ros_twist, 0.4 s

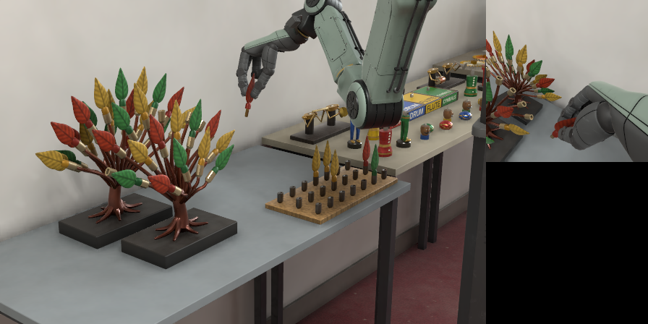R 548 -256 303, 11 31 -94, 99 -11 8, 1, tips 19 46 148, 31 66 150, 8 67 150, -14 52 68. Camera -335 1429 780, 45 -83 -33, -88 -47 -1

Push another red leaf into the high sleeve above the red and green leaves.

twist: {linear: {x: 0.102, y: 0.186, z: 0.078}, angular: {x: 0.31, y: -0.05, z: -0.06}}
gripper: {position: 0.000}
thumb: {thumb_x: 0.000, thumb_y: 0.000, thumb_z: 0.000}
index: {index_x: 0.000, index_y: 0.000, index_z: 0.000}
middle: {middle_x: 0.000, middle_y: 0.000, middle_z: 0.000}
ring: {ring_x: 0.000, ring_y: 0.000, ring_z: 0.000}
